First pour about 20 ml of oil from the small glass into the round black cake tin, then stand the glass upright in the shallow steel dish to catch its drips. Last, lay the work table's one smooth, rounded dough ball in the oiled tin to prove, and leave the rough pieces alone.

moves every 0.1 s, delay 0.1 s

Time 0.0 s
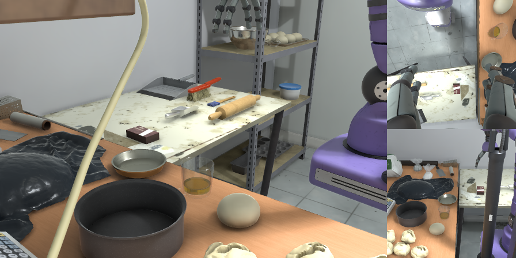C520 R530527525500600500431500428126t518426647i518574647m482574647r482426647e609468499

hold
R498505495t500506500i500494500m500494500r500506500
R495512487499500499500t500512500i500489500m500489500r500511500
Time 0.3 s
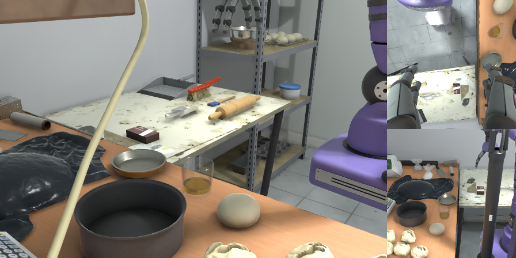C520 R530528524500600500431500428126t518427647i518572647m482572647r482427647e609468499

R490521478497501498500i500489500m500489500r500511500
R485530471495502496500t500509499i500489499m500489499r500511499
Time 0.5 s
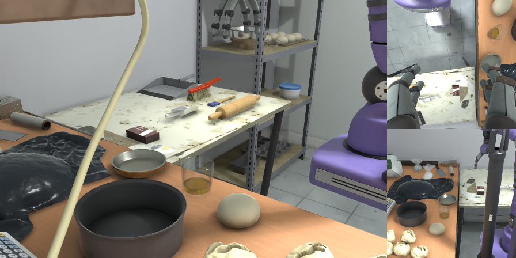C520 R528532520501600498430500428111t518437647i518564647m482564647r482436647e607469499

R484535466493503494500t500506500i500489500m500489500r500511500
R483536464492504493500t500505500i500491500m500491500r500509500
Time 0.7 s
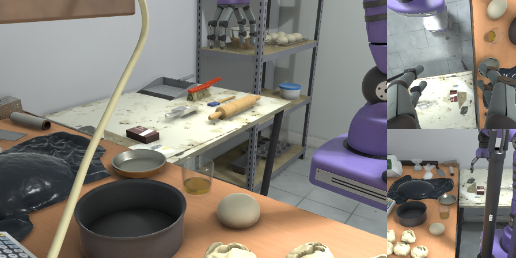C520 R525538514505600494429499429103t518440647i518559647m482559647r482441647e604469500

R483536464491504493500t500506500i500495500m500495500r500505500
R483537464490504493500t500501500i500499500m500499500r500501500
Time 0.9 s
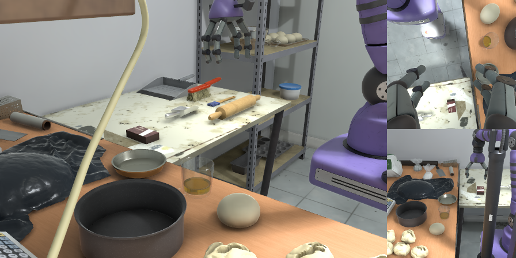C520 R521546506510599488427499432095t518443647i518554647m482554647r482446647e598471501

R483536464490504493500t500507501i500483500m500483500r500517500
R483536465491504493500t500499500i500499500m500499500r500501500
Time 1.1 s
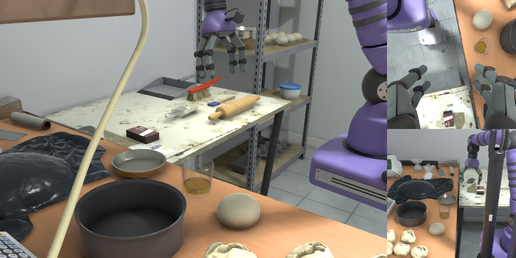C520 R517557495517596478424498435089t518445647i518551647m482551647r482449647e587475503

R483536465491504493500t500502500i500497500m500497500r500503500
R483536465491504493500t500500499i500507499m500507499r500493499
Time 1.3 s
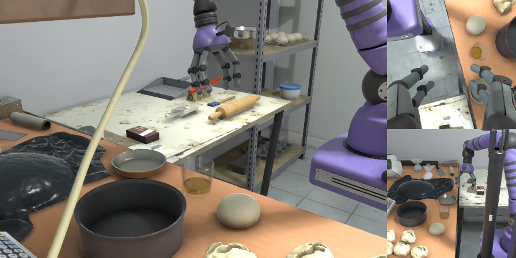C520 R514563489520594473423499437083t518447647i518546647m482546647r482454647e583477504

R483536464491503493500
R483536464490504493500t500501500
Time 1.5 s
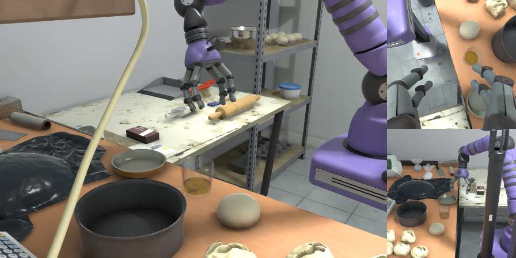C520 R509573479526590465421499439087t518447647i518550647m482550647r482450647e570485505

R484536465491504493500i500502500m500502500r500498500
R484536466492503494500
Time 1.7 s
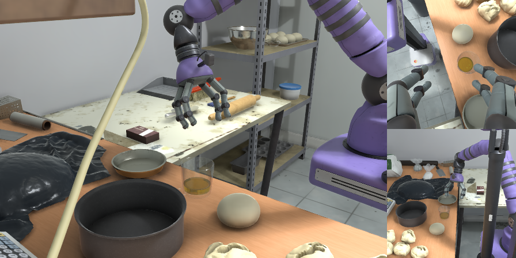C520 R506581471530585458419500442088t518448647i518551646m482551646r482449646e562491505

R486530470495502496500
R490522478497502498500
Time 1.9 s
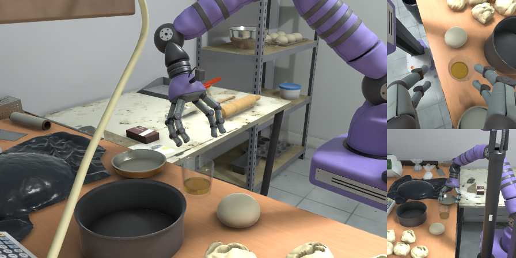C520 R503588464533582454418501443088t518448647i518552646m482552646r482448646e555498504

R495512487
hold
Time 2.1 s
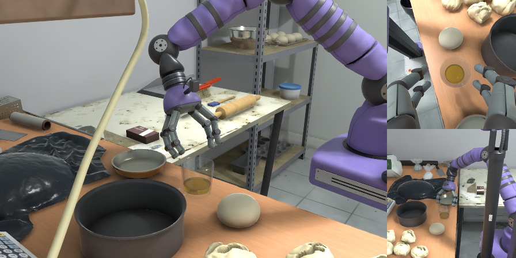C520 R501591461533582452417500444088t518448647i518552646m482552646r482448646e553500503

R500500499
hold
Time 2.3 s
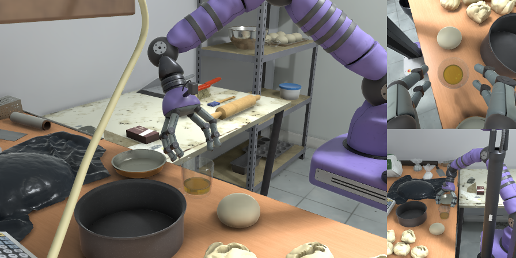C520 R501591460532582452417500444088t518448647i518552646m482552646r482448646e553500503

hold
R501506499
R502516497t500502500i500499500m500499500r500501500
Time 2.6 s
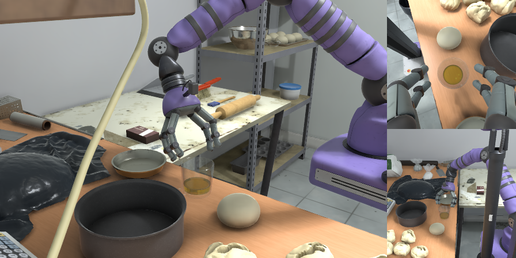C520 R501591460532582452417500444088t518448647i518552646m482552646r482448646e553500503

R503526495t500506500i500495500m500495500r500505500
R504531494
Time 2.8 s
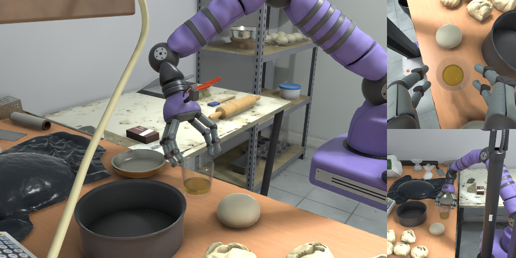C520 R502596460532582452417500444087t518449647i518552646m482552646r482448646e552501503

R504529494i500495500m500495500r500505500
R503520496i500495500m500495500r500505500
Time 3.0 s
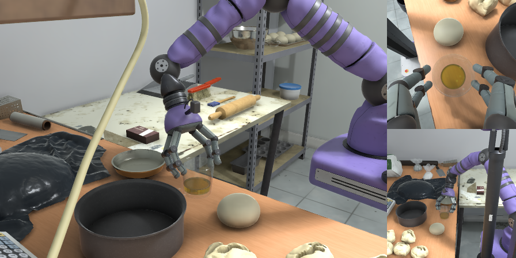C520 R503603458533582452417500444079t518453647i518548646m482548646r482452646e550504503

R501510498i500495500m500495500r500505500
Rt500501500i500495500m500495500r500505500
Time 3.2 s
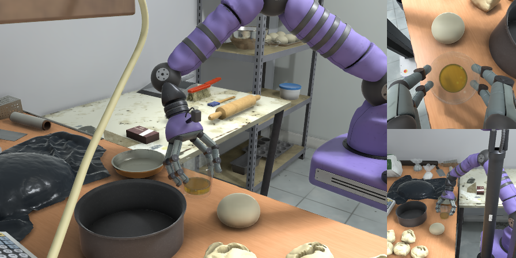C520 R503607457533582452417500444076t518454647i518546646m482546646r482454646e548506503

R500501500t500502500i500495500m500495500r500505500
Rt500503500i500495500m500495500r500505500
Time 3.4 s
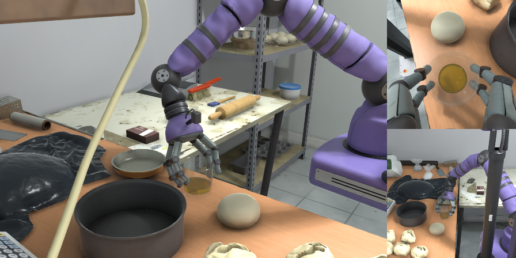C520 R503607457532582452417500444072t518454647i518543646m482542646r482458646e548506503

Rt500504500i500495500m500495500r500505500
Rt500505500i500495500m500495500r500505500
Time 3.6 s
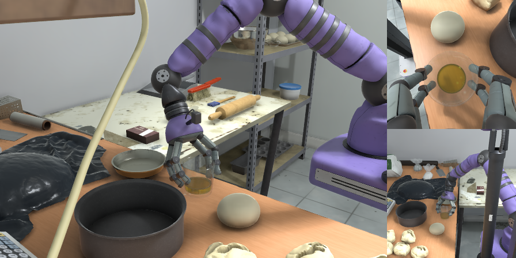C520 R503607457532582452417500444069t518456647i518541646m482541646r482459646e548507503

Rt500505500i500500501m500500501r500500501
Rt500501500i500498500m500498500r500502500
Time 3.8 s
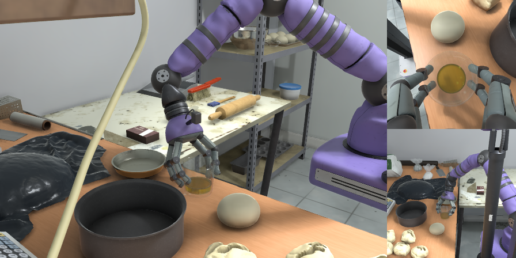C520 R503607457532582452417500444066t518458647i518540647m482540647r482460647e548507503

Rt500508499i500487498m500487498r500513498
R500497500t500514498i500475495m500476495r500523496
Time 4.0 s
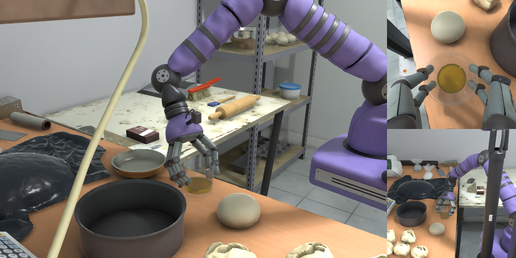C520 R503607457532582452417500444066t518458647i518541647m482540647r482460647e548506503

R500487499t500518497i500472494m500472494r500527494
R499475498501499501500r500527494
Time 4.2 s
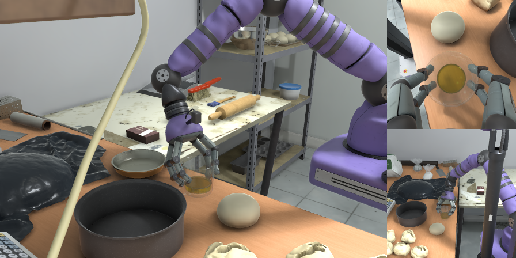C520 R503605457532582452417500444063t518460647i518538646m482538646r482461646e549505503

R495464494505498505500e515479485
R491458490509498508500e519475477
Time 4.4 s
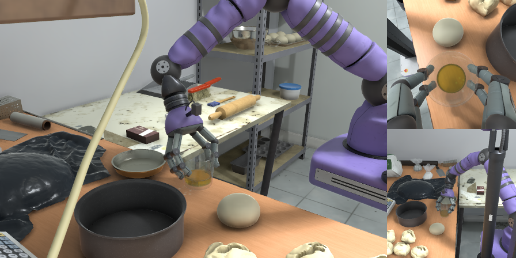C520 R502598456530584455418499443062t519460646i518538646m482538646r482461646e552501500

R487461485512497510500
R484469482513496511500
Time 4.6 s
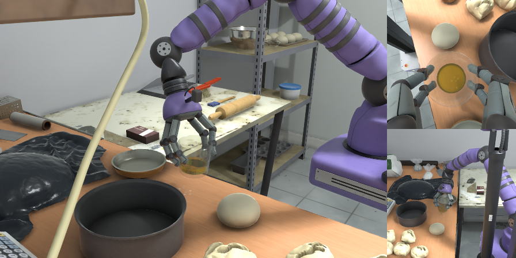C520 R500591454526588461419498442062t519460646i518538646m482538646r482461646e554498497

R480476478514496511500
R478481475514497512500
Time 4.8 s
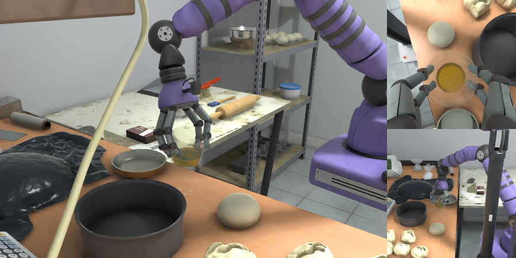C520 R495584449518595474421498438062t519460646i518538646m482538646r482461646e558495488

R475487474514497512500
R475492473514496512500
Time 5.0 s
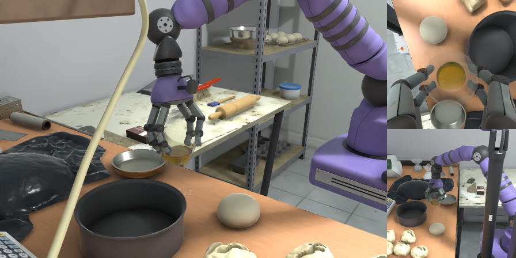C520 R489581444509598485423498436062t519460646i518538646m482538646r482461646e558496481

R474497472514496512500
R474500472513497512500
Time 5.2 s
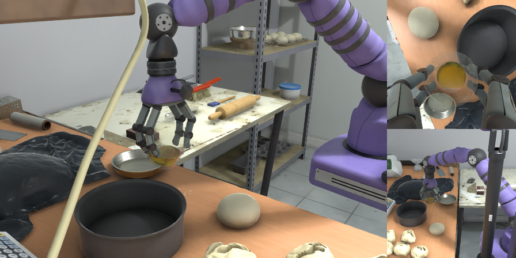C520 R484581439503600493425498434062t519460646i518538646m482538646r482461646e557497477

R475503473513497512500
R475506473514496512500
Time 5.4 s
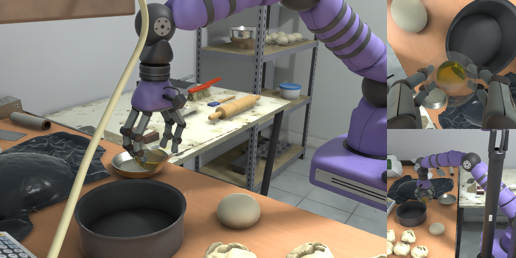C520 R478581433494600503426498432062t519460646i518538646m482538646r482461646e556501469

R474508472514496512500
R475509474513497511500
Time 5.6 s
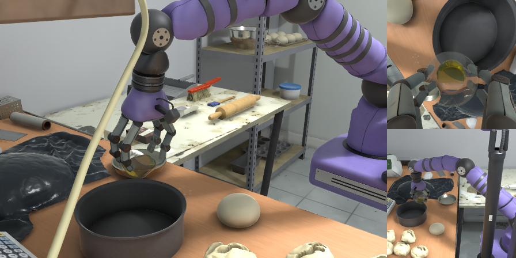C520 R471583426483597516429499429062t519460646i518538646m482538646r482461646e553511456

R479509479508498508500
R485507484504498504500
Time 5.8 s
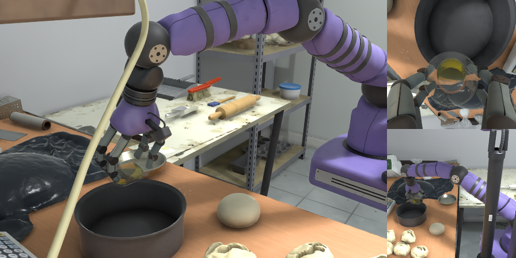C520 R466585421477595522430500428062t519460646i518538646m482538646r482461646e551520450

R492503493
R498501498
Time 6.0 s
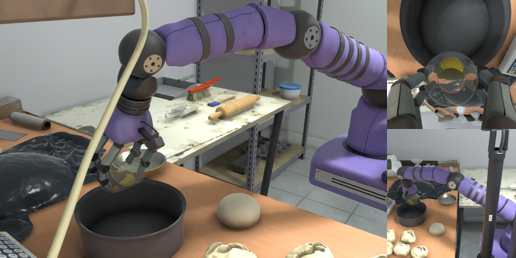C520 R464586419476594524431500427062t519460646i518538646m482538646r482461646e550525448

R500499500500500501500
hold
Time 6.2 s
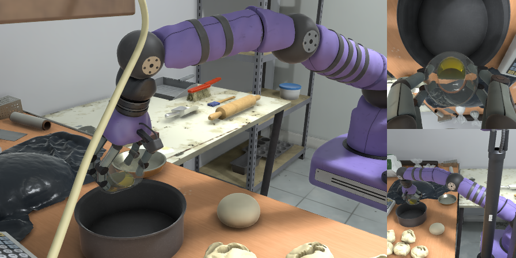C520 R464586419475594524431500427062t519460646i518538646m482538646r482461646e550525448

hold
hold
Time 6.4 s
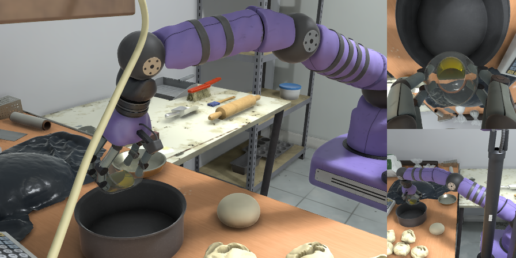C520 R463586419475594524431500427062t519460646i518538646m482538646r482461646e550525448

hold
hold
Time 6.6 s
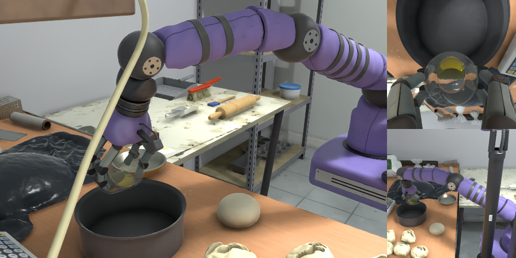C520 R463586419475594524431500427062t519460646i518538646m482538646r482461646e550525448

hold
hold
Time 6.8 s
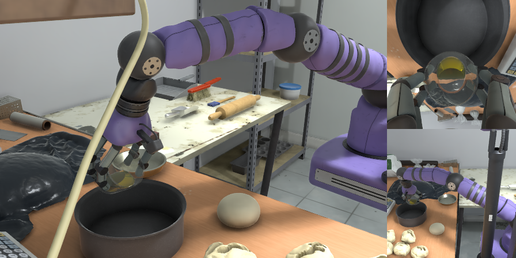C520 R463586419475594524431500427062t519460646i518538646m482538646r482461646e550525448

hold
hold
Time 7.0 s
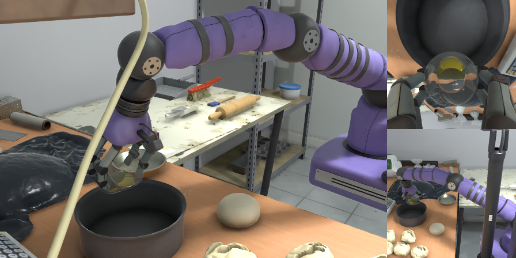C520 R463586419475594524431500427062t519460646i518538646m482538646r482461646e550525448

hold
hold
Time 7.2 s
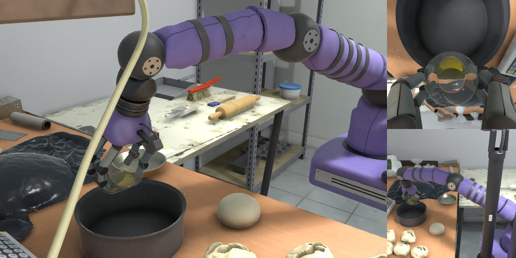C520 R463586419475594524431500427062t519460646i518538646m482538646r482461646e550525448

R501499499504500504500
R502500497507500508500
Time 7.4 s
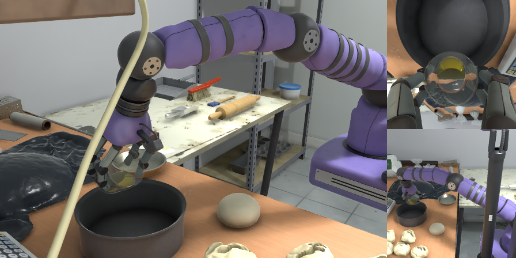C520 R463586419473593526431500428062t519460646i518538646m482538646r482461646e551524447

R503501496509500510500
R503501497509500510500
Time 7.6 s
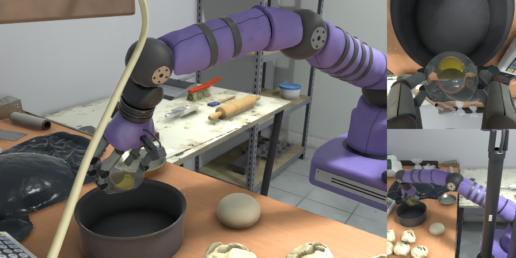C520 R464587419466589532431500428062t519460646i518538646m482538646r482461646e554522444

R503502497508500508500
R503501497506500506500
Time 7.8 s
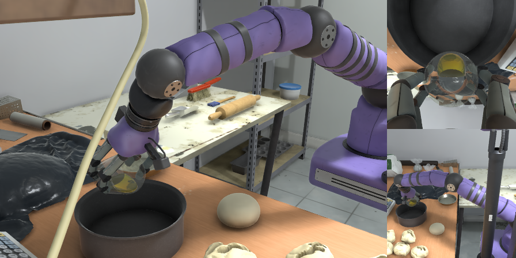C520 R464587418461584537431500427062t519460646i518538646m482538646r482461646e557521441

R502501498505500505500
R502500499504500504500
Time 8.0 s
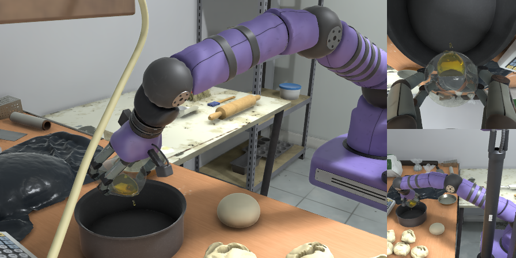C520 R464587418458582539431500427062t519460646i518538646m482538646r482461646e558521440

R502500499503499503500
R501499500502500503500
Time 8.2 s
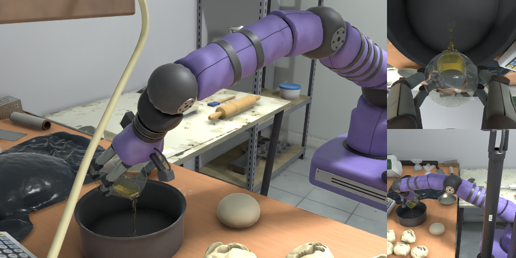C520 R465588417456580542431500427062t519460646i518538646m482538646r482461646e559521439

R501499500
R501499499501500501500
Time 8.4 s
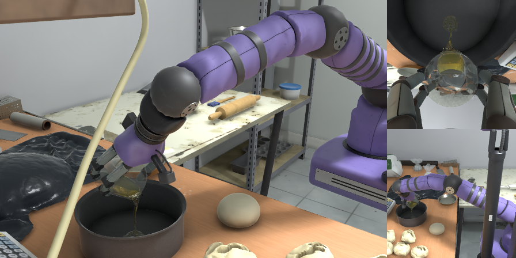C520 R465588418454578543431500427062t519460646i518538646m482538646r482461646e560521438

hold
hold
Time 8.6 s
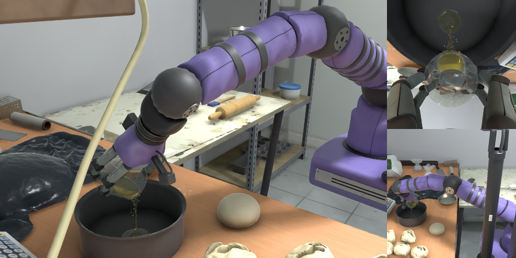C520 R465588417454578543431500427062t519460646i518538646m482538646r482461646e560521437

hold
R500499500501500501500
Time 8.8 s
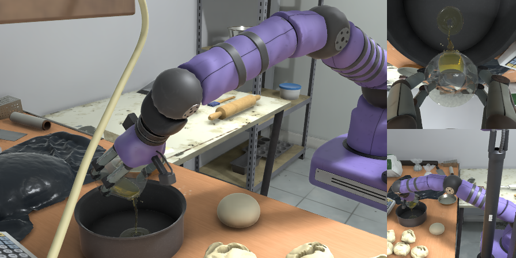C520 R465588417454578543431500427062t519460646i518538646m482538646r482461646e560521437

hold
R501499499
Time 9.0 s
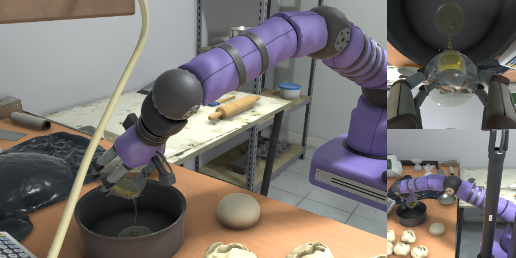C520 R465588417453577544431500427062t519460646i518538646m482538646r482461646e560521437

hold
hold
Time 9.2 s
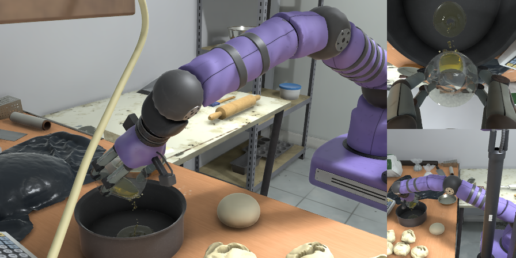C520 R465588417453577544431500427062t519460646i518538646m482538646r482461646e560521437

hold
hold
